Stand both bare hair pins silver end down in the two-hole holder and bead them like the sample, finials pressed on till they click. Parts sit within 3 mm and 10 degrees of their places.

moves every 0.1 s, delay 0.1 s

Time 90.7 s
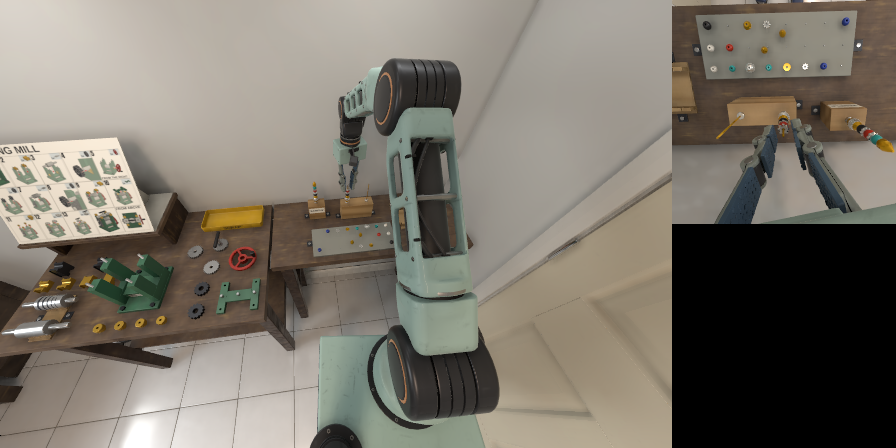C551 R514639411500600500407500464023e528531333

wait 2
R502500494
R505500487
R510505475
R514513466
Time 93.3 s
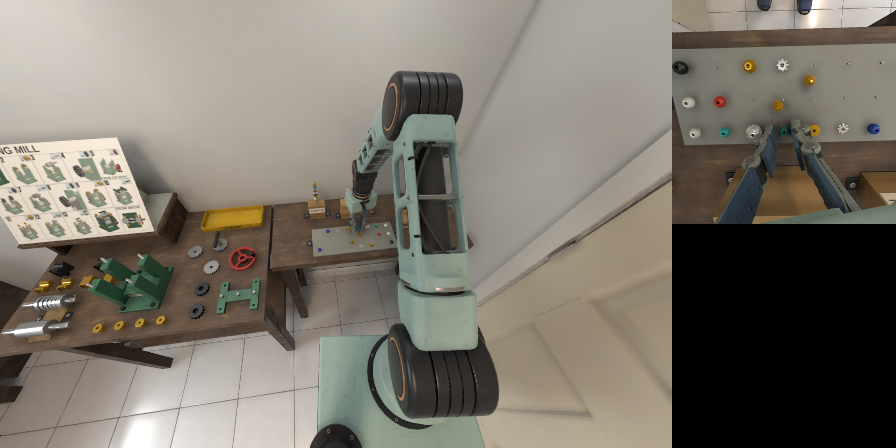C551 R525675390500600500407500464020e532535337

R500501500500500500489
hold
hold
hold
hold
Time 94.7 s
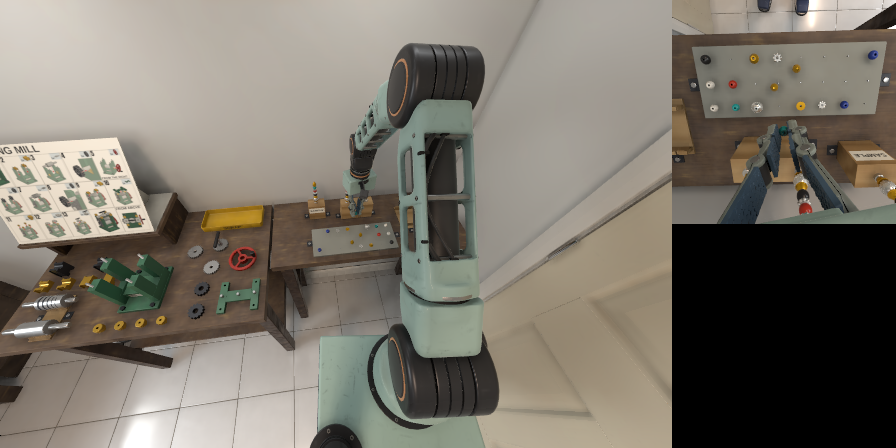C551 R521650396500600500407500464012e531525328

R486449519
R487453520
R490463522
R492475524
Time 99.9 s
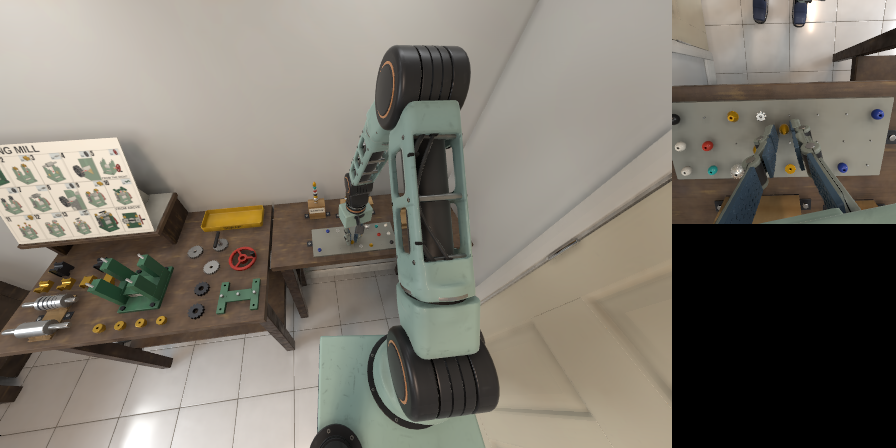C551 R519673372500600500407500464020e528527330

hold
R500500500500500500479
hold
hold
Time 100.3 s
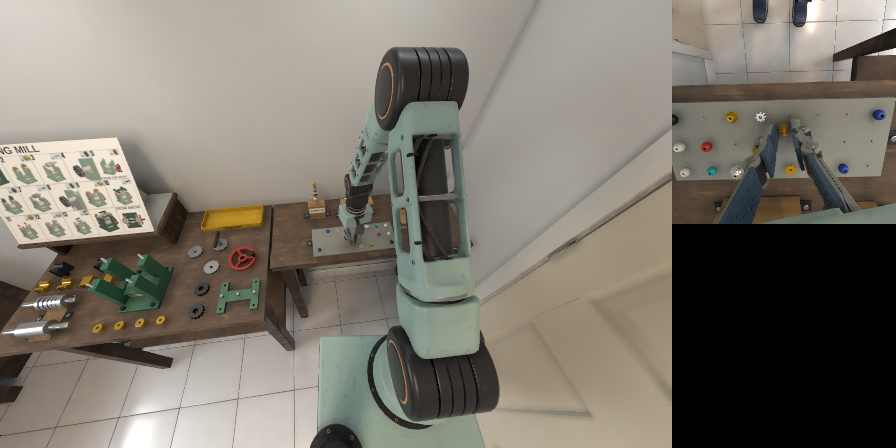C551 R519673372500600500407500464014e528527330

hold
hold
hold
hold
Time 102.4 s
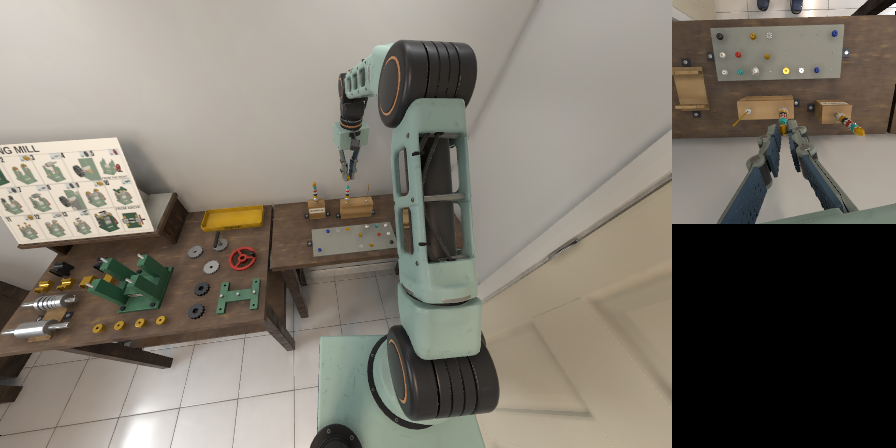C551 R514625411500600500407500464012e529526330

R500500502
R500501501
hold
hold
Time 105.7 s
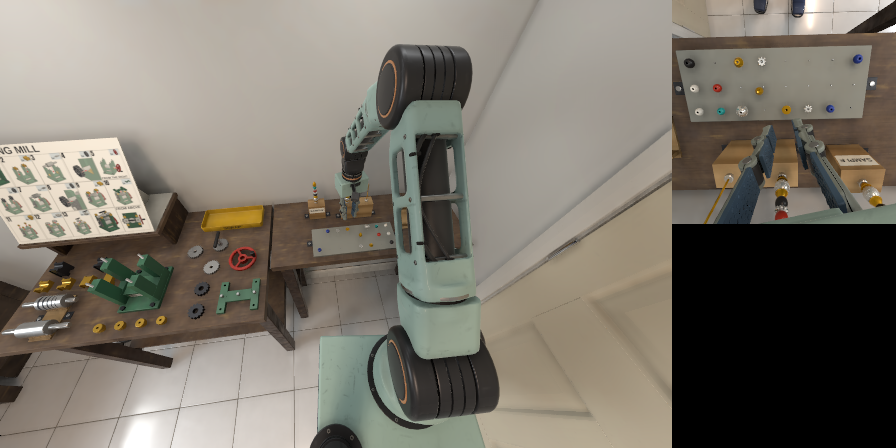C551 R515661390500600500407500464027e528528331

R499518493
R499510496
R499505498
hold
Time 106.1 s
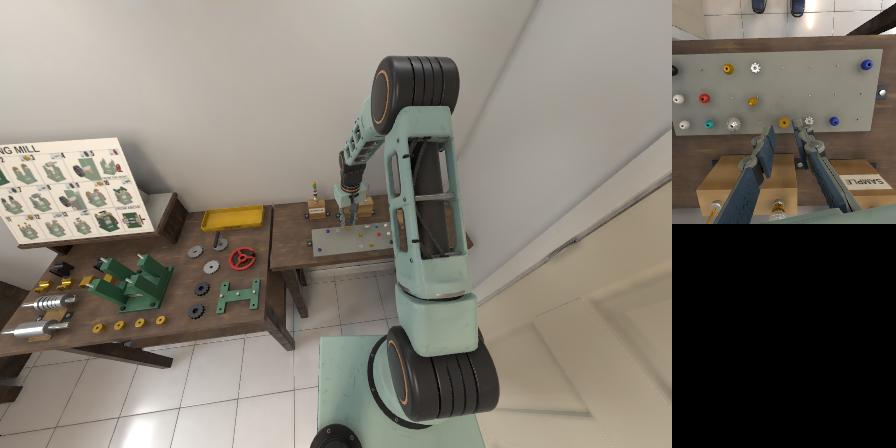C551 R515666388500600500407500464027e527530332

hold
hold
R500505501500500500496
R500511501
R500515500
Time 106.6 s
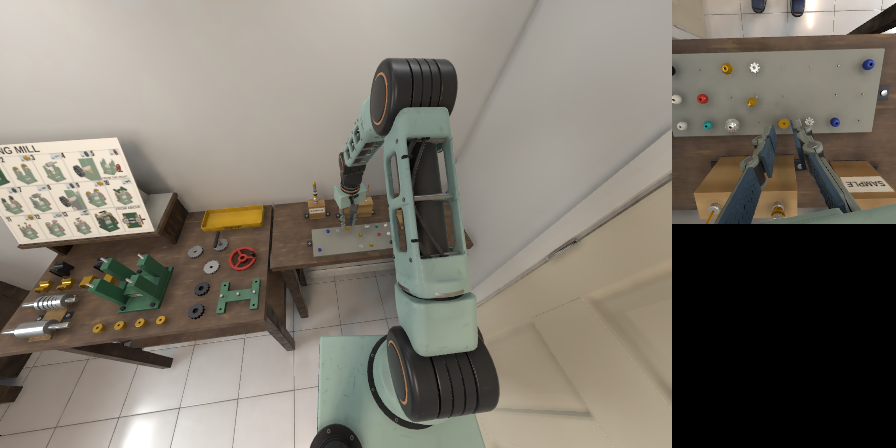C551 R515668389500600500407500464023e527531334

R500516500
R500513500
R500510500
R500505500
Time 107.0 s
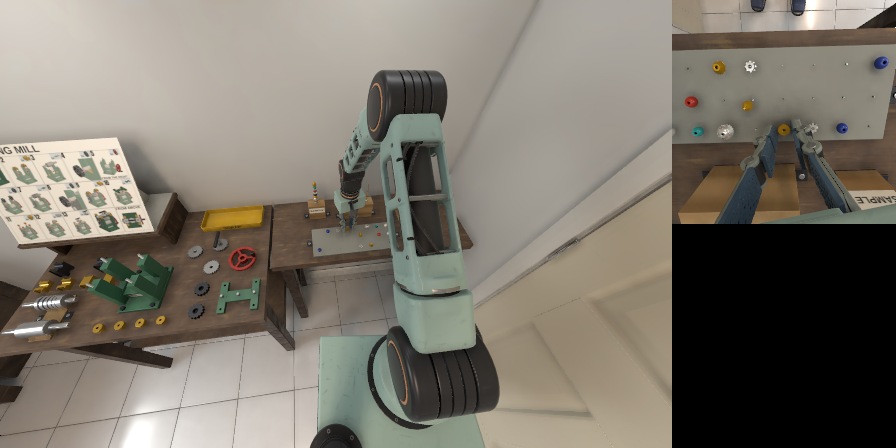C551 R515674389500600500407500464023e526535336

hold
hold
R500501500500500500488
hold
hold
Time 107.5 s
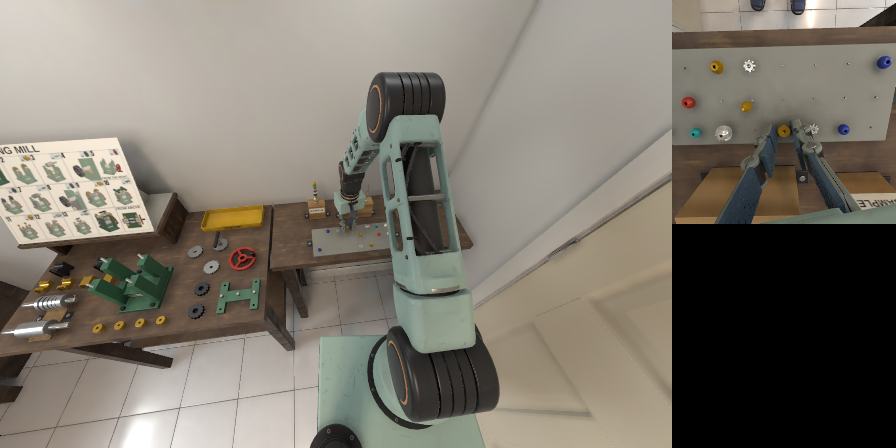C551 R515675389500600500407500464017e526535336

hold
hold
hold
R500496500
R500490500
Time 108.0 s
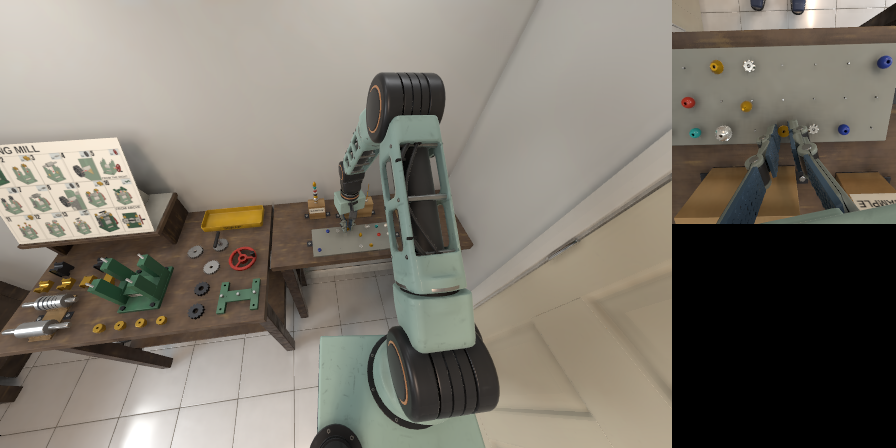C551 R515674389500600500407500464014e526535336

R503478502
R507467506
R515457512
R522452518
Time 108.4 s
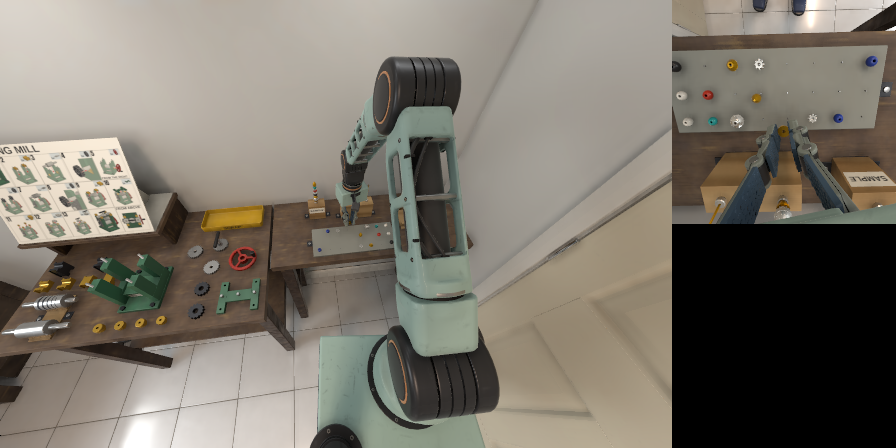C551 R518661391500600500407500464014e529528331

R526450522
R527450523
R526450523
R523453523
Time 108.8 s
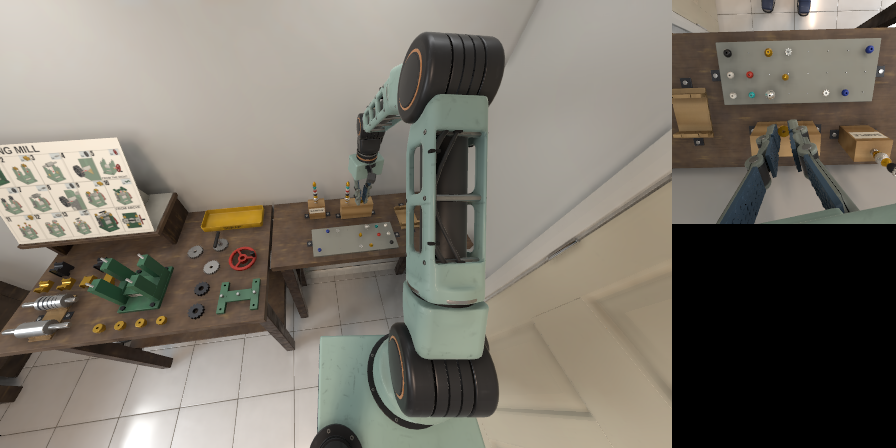C551 R529639401500600500407500464014e536523327

R517463525
R510476526
R503487523
R499494518
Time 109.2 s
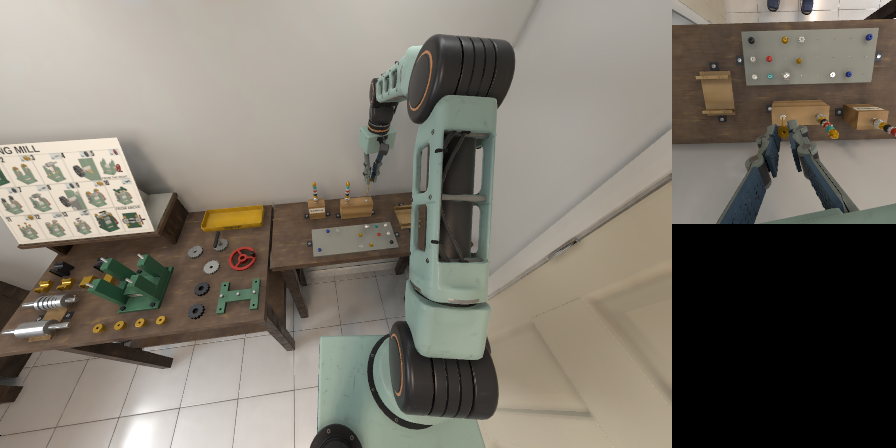C551 R534627411500600499407500464014e538526329

R498498511
R499500505
hold
hold
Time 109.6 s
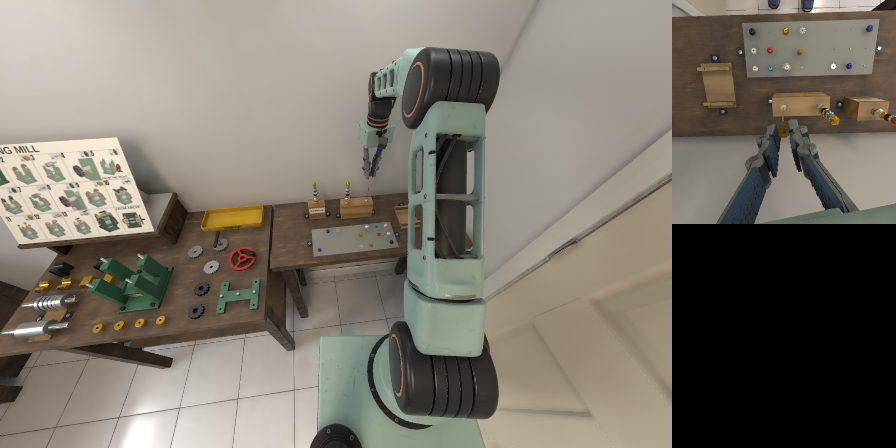C551 R534626414500600500407500464014e538528331

hold
R500504499
R501508498
R501513498
R501515498
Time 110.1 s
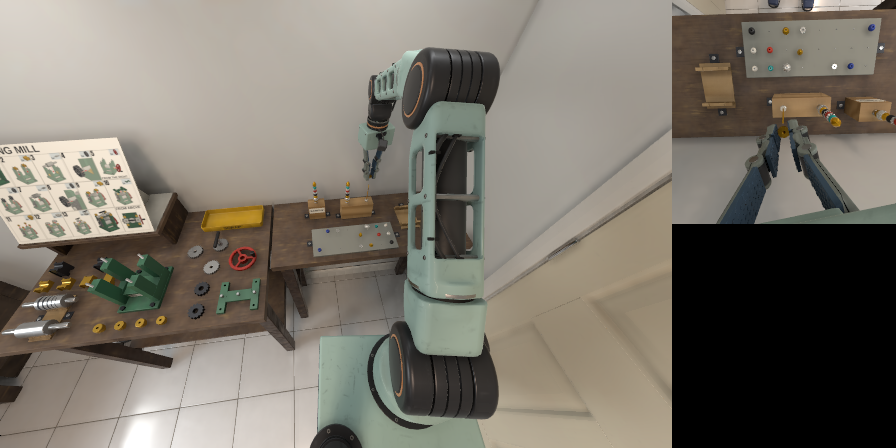C551 R534629413500600500407500464014e538528332

R500514499
R500514499
R500522500
R500531500
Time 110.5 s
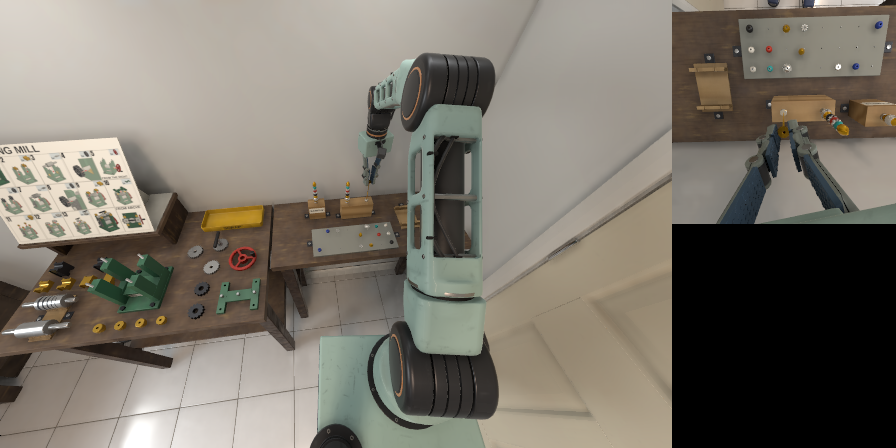C551 R534637413500600500407500464014e538531334

R500535500
R500534500
R500529500
R500524500
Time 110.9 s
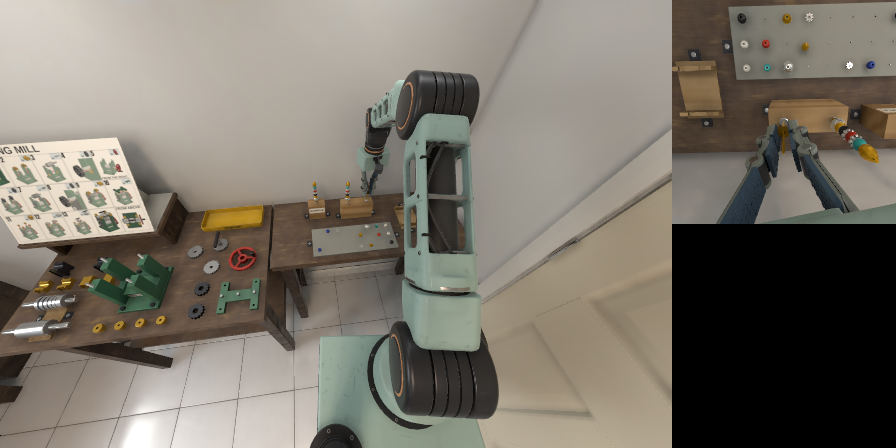C551 R534651413500600500407500464014e538537338

R500515500
R500507500501500500510
R500502500500500500508
hold
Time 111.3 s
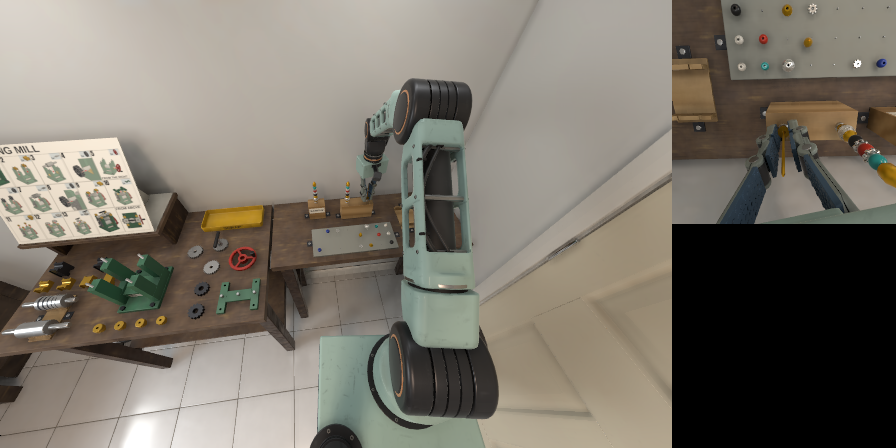C551 R534655413500600500407500464021e538539339

R500500500
hold
hold
hold
R502500495e505496497
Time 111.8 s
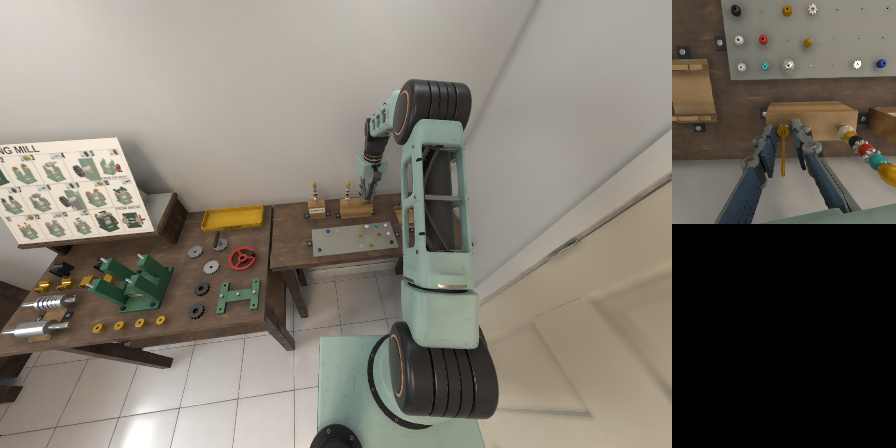C551 R534656413500600500407500464023e538539339

R505500487500500500508
R508502474
R508506464
R502515463
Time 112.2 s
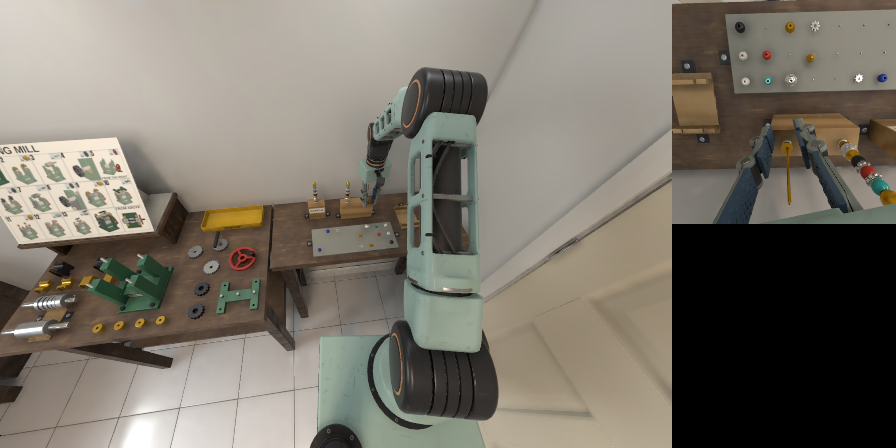C551 R537657403500600500407500464031e540532334

R496522468500500500500
R493522477
R495515485
R497508491
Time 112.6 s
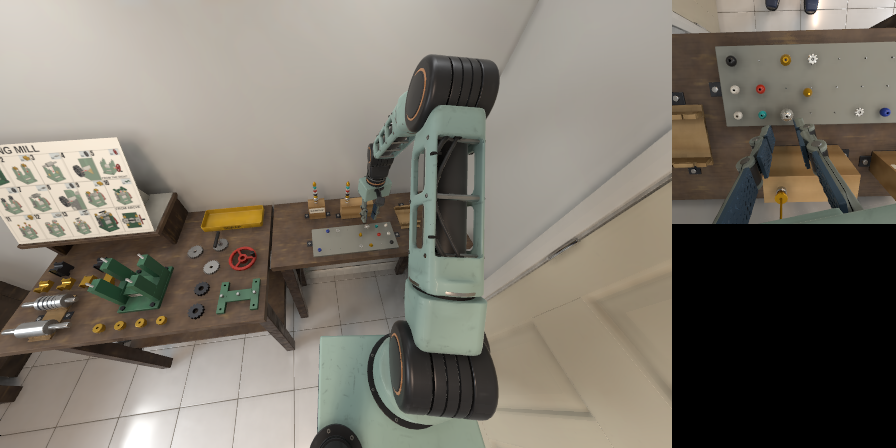C551 R535665392500600500407500464031e539530333

R499504496
hold
hold
hold
R499505499500500500496
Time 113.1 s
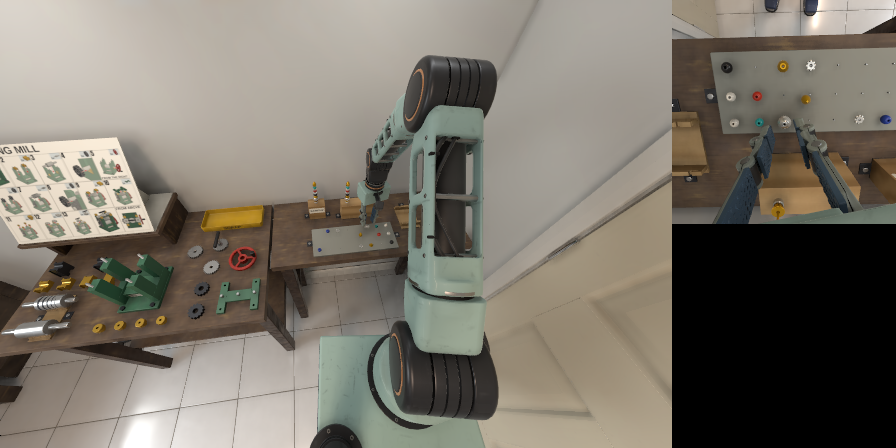C551 R535666391500600500407500464031e539530333

R499511499
R500516500
R500517501
R500514500
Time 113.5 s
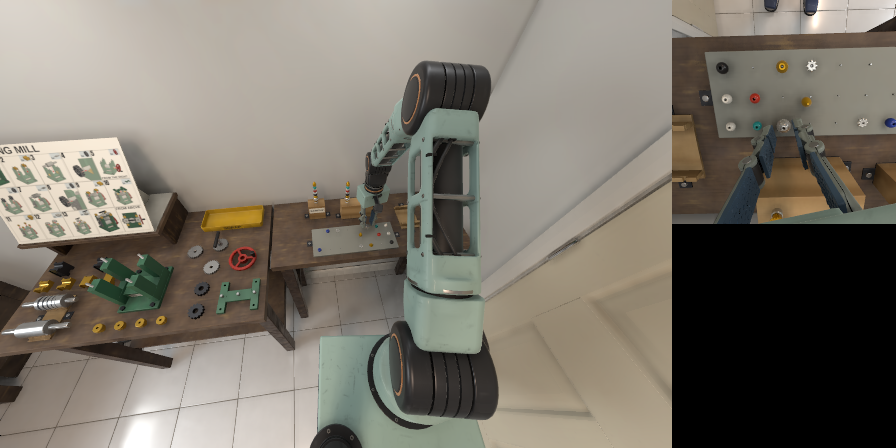C551 R535671391500600500407500464027e539534336

R500509500
R500504500
R500502500
hold
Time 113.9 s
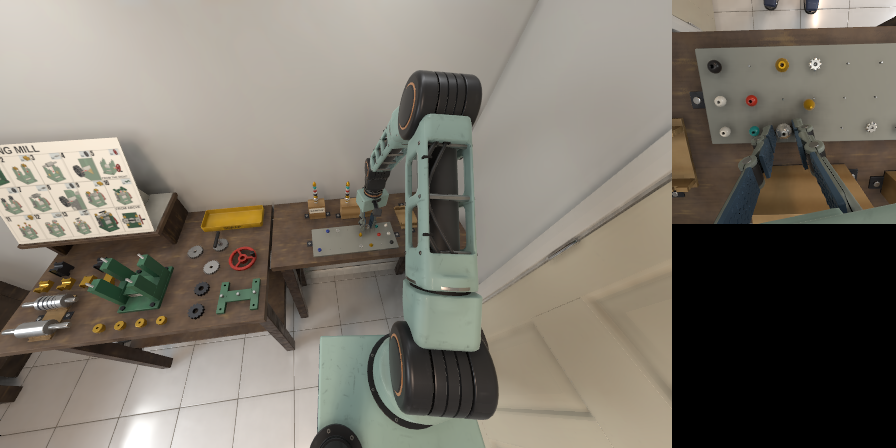C551 R534675391500600500407500464027e539536337

R500501500500500501488
hold
R500501500500500500500
hold
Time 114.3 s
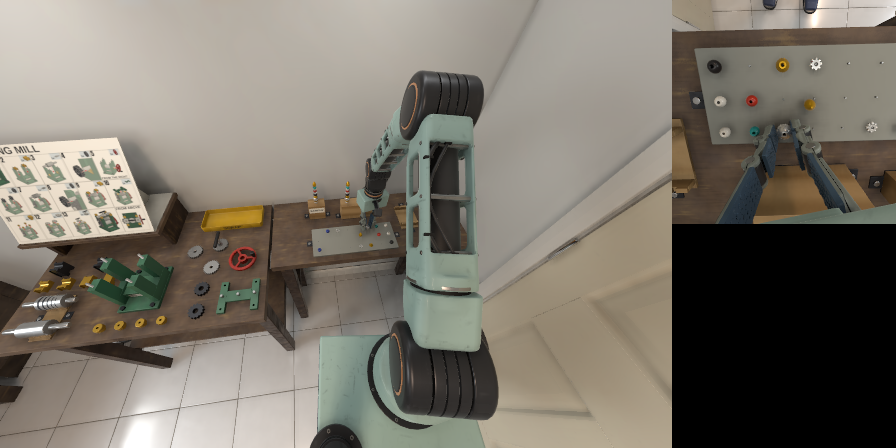C551 R534675391500600500407500464018e539536337

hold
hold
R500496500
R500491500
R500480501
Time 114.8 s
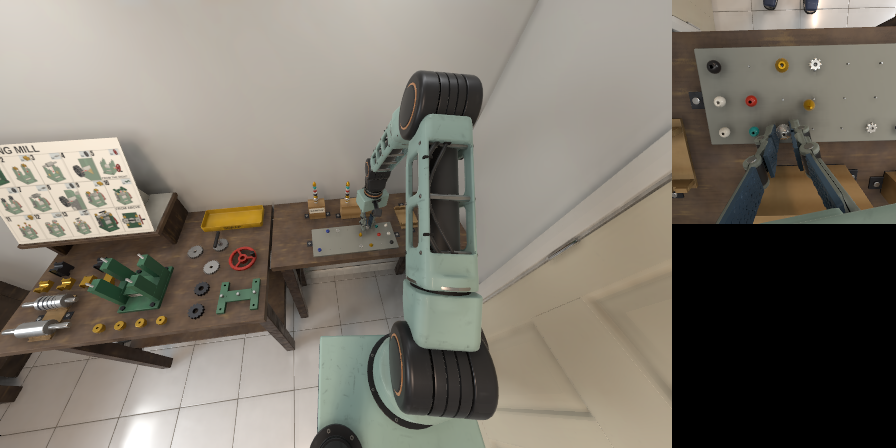C551 R534674391500600500407500464018e539534336

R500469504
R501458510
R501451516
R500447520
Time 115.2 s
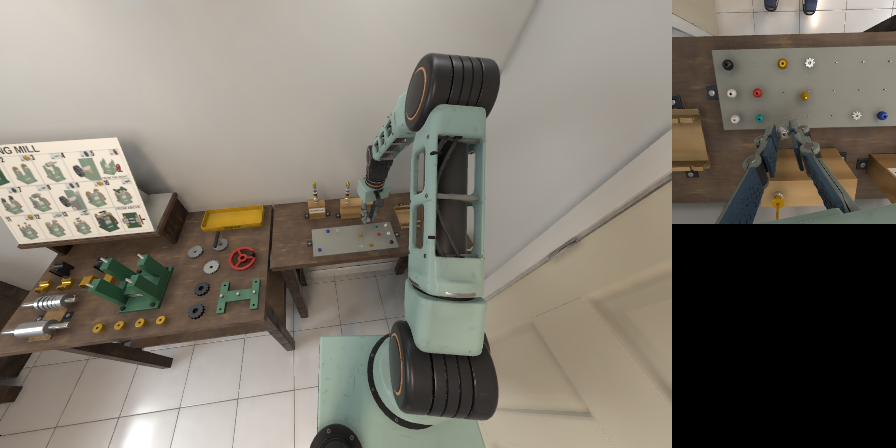C551 R535659394500600501407500464019e540526330

R500447520
R501448521
R500453521
R499463523
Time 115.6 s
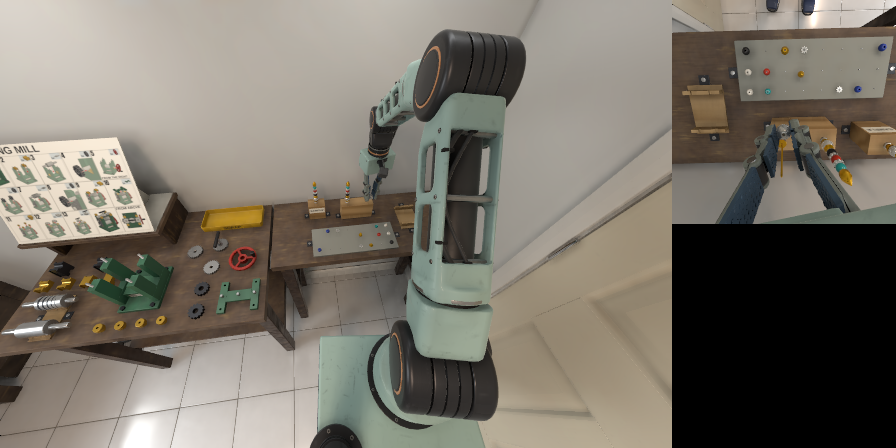C551 R535636403500600500407500464018e540522326

R497475524
R497488522
R498495517
R499499510
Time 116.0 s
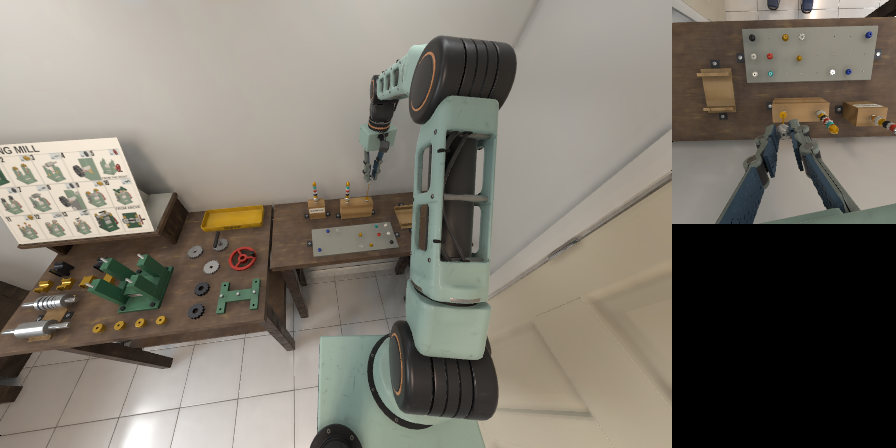C551 R534626412500600500407500464018e539527330

R499500505
hold
hold
hold
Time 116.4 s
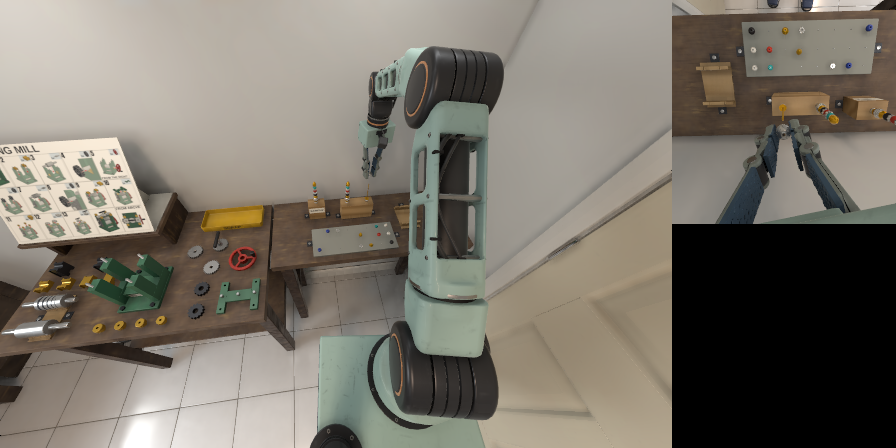C551 R534626414500600500407500464018e539528331

R501503499
R501507498
R501512497
R501515498
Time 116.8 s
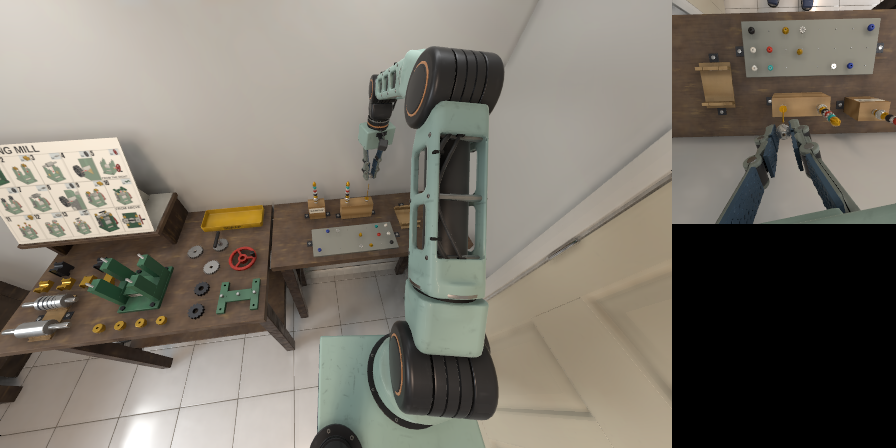C551 R534629413500600500407500464018e539528331

R500514499
R500512499
R500519500
R500528500
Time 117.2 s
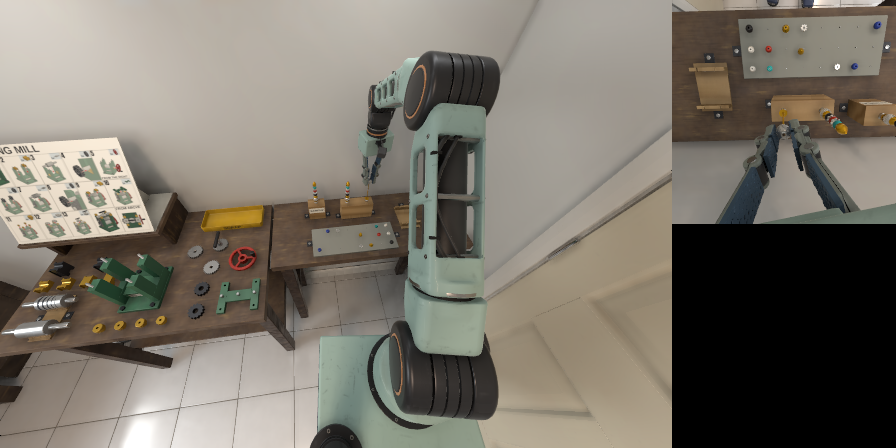C551 R534636413500600500407500464018e539530333

R500533500
R500532500
R500528500
R500523500
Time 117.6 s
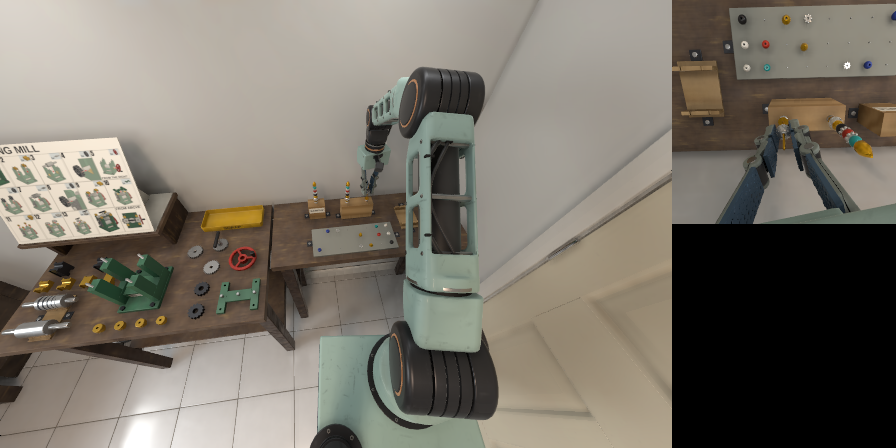C551 R534649413500600500407500464018e539536337

R500514500
R500506500500500499510
R500502500500500499508
R500501500500500500500
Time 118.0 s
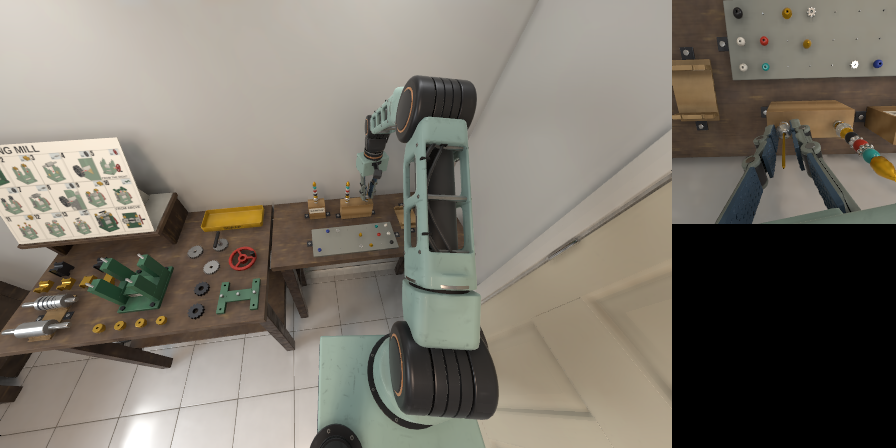C551 R534653413501600500407501464026e538538338

hold
hold
hold
R502499495
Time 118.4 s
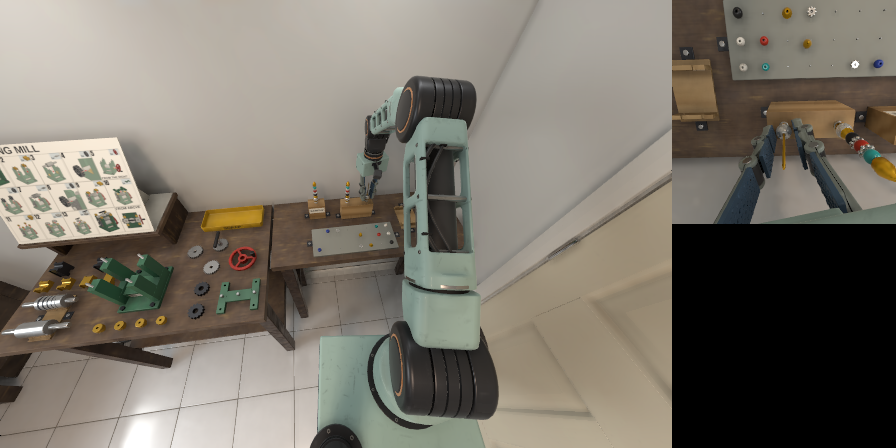C551 R534653413500600500407500464026e539538338

R504499488
R508499477
R510501466
R508508456
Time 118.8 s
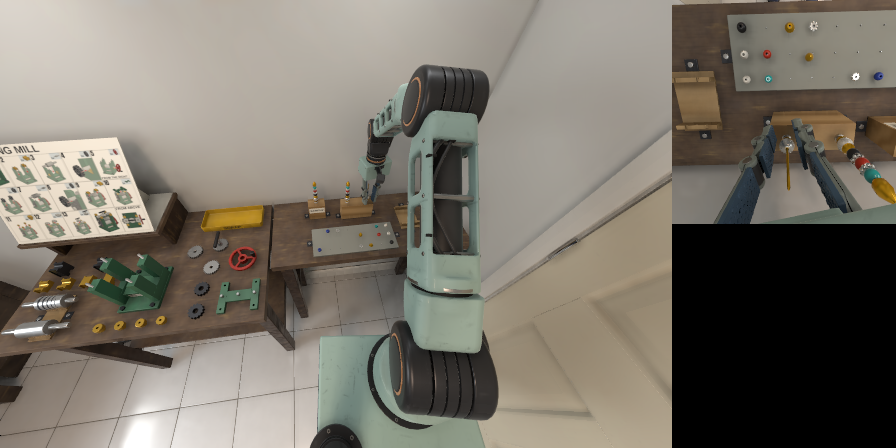C551 R537654403500600500407500464026e540531333

R503515453
R500519453
R499519454
R498517458
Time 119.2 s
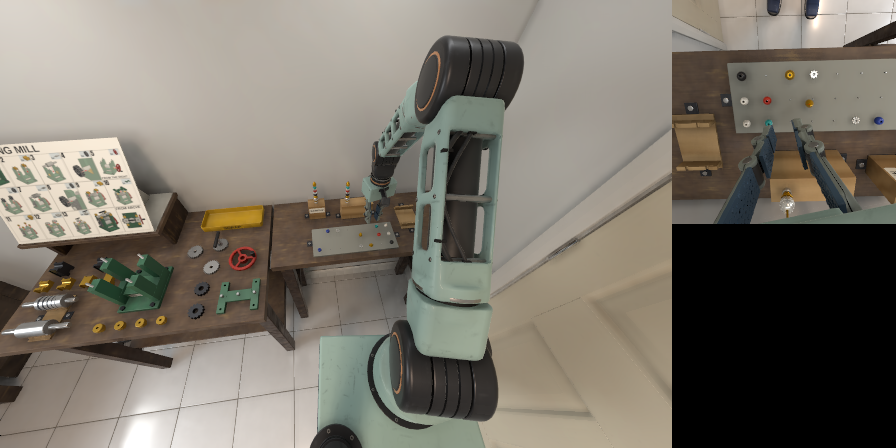C551 R538661383500600501407500464026e541523327

R498514465
R499510474
R500507482
R500504490
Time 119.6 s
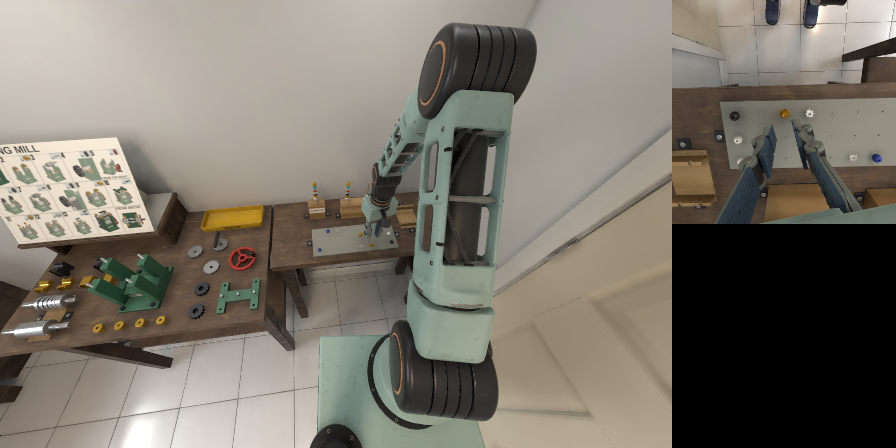C551 R537666371500600500407500464026e540521325

R500502496
R500501499
hold
hold
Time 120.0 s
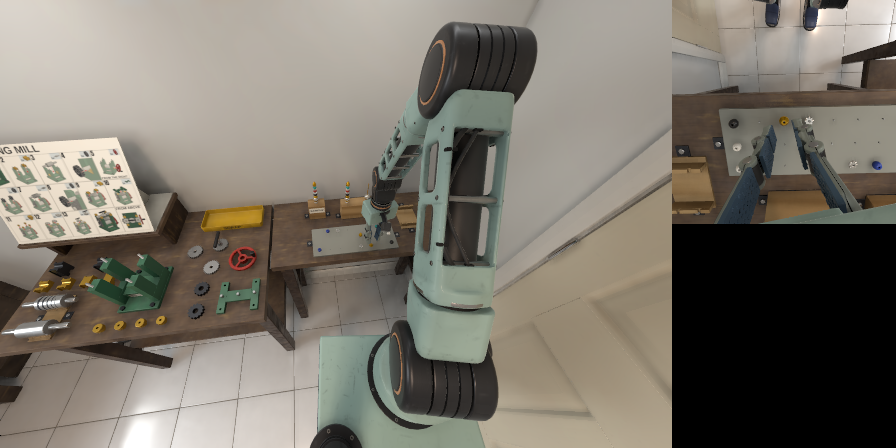C551 R537666370500600500407500464026e540521325

hold
R500506500500500500496
R500513500
R500517500
R500518500
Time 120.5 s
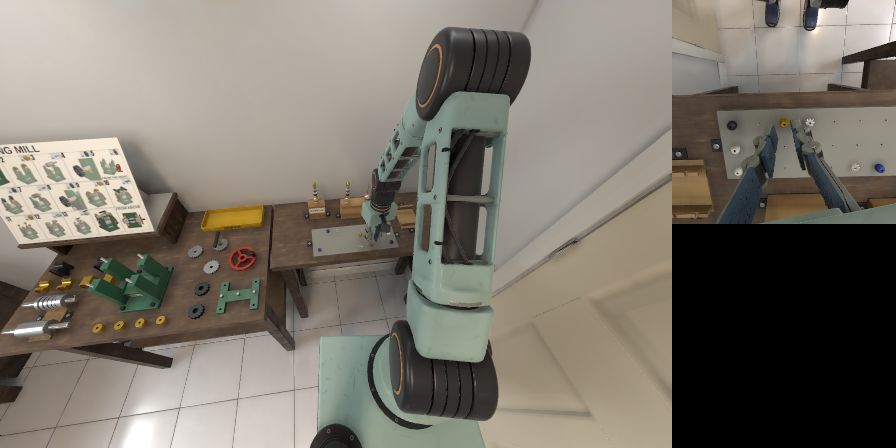C551 R537670370500600500407500464022e540524328

R500515500
R500511500
R500505500
R500505500500500501490
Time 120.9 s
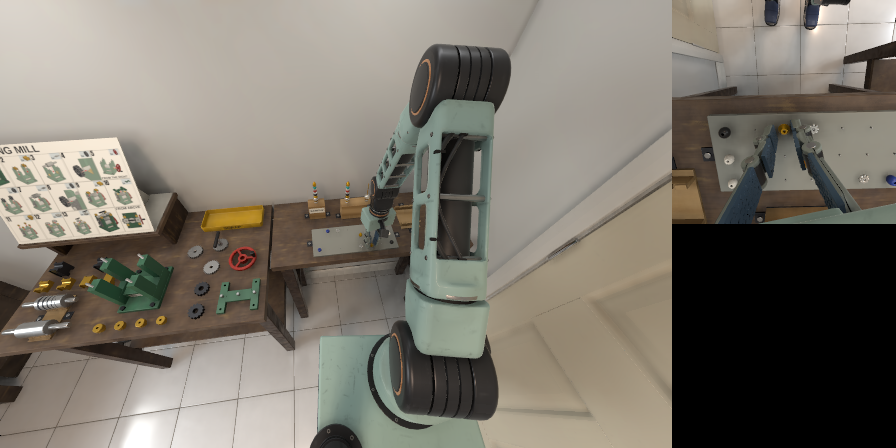C551 R537675370500600500407500464022e540527331

hold
hold
R499505499500500500494
hold
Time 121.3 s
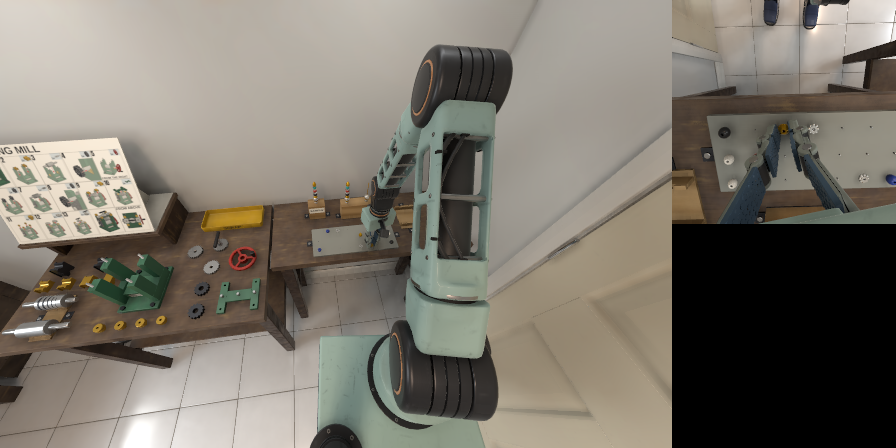C551 R537675371500600500407500464015e540527331

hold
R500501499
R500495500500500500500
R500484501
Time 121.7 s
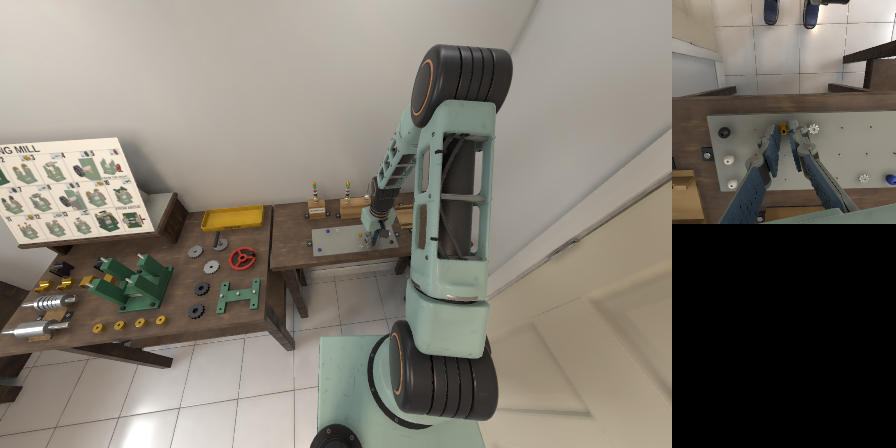C551 R537675370500600500407500464014e540526330

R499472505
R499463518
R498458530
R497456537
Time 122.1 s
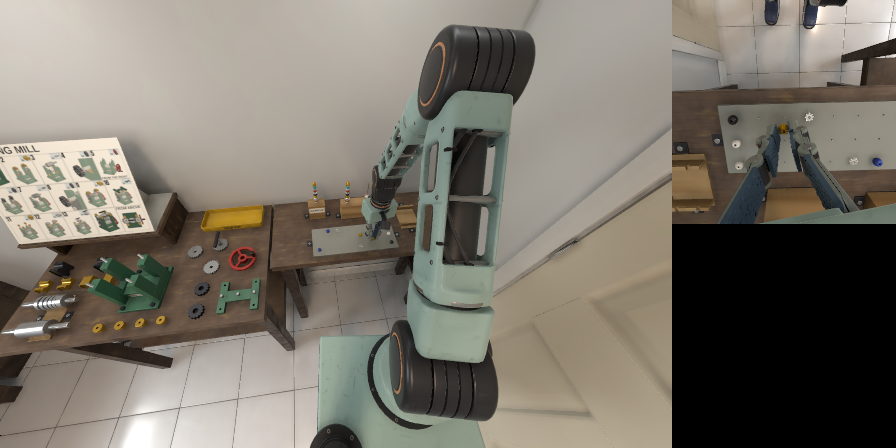C551 R537662375500600501407500464015e540520324

R497457538
R498457539
R498458539
R497460539
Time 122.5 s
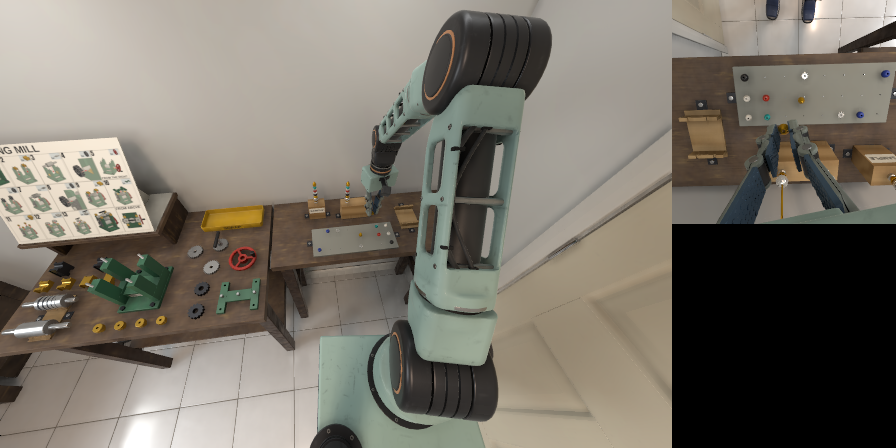C551 R536643392500600500407500464015e540519323

R497463537
R497471535
R497481531
R497490525
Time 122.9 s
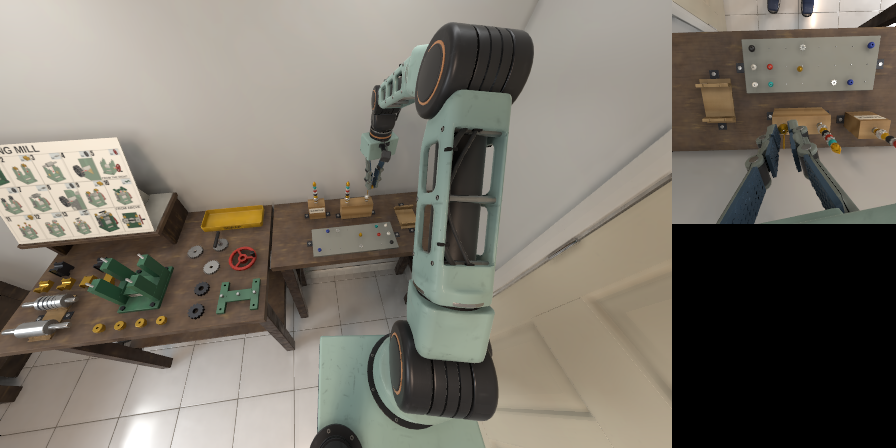C551 R535628407500600500407500464014e539524328

R497495517
R499499510
R500500505
hold
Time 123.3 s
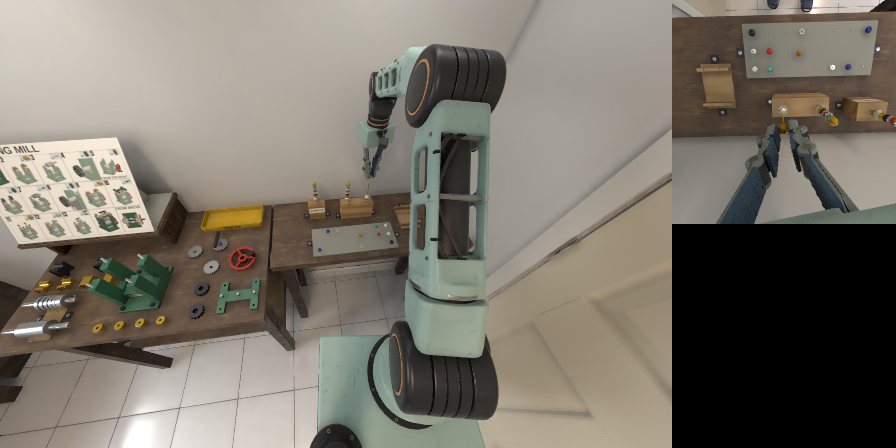C551 R534626414500600500407500464014e539528331

hold
hold
R500503499
R500508498
